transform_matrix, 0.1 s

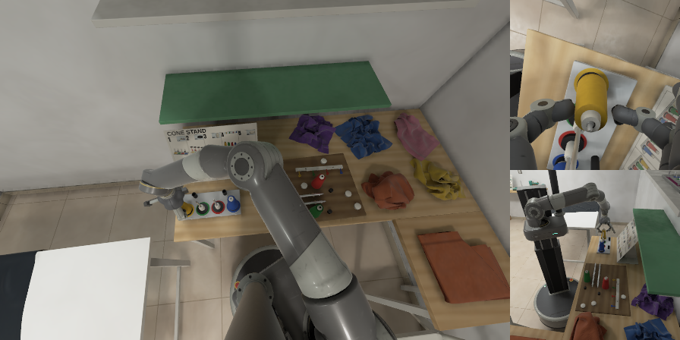R -185 598 100, -2 2 -100, 18 98 2, 46, tips 0 -37 164, 30 106 171, 0 32 160, -30 107 170. Base. Head 59 64. Camera -28 210 978, 23 37 -90, 86 -52 0
matrix: -0.983 0.181 -0.016 -0.185 0.180 0.983 0.019 0.598 0.019 0.016 -1.000 0.100; gripper: 0.046; thumb: 0.000 -0.037 0.164; index: 0.030 0.106 0.171; middle: 0.000 0.032 0.160; ring: -0.030 0.107 0.170
base: 0.000 0.000 0.000
head: 1.028 1.118

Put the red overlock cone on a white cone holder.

matrix: -0.983 0.181 -0.016 -0.183 0.180 0.983 0.019 0.597 0.019 0.016 -1.000 0.106; gripper: 0.051; thumb: 0.000 -0.038 0.161; index: 0.030 0.121 0.160; middle: 0.000 0.037 0.164; ring: -0.030 0.122 0.159
head: 1.025 1.118
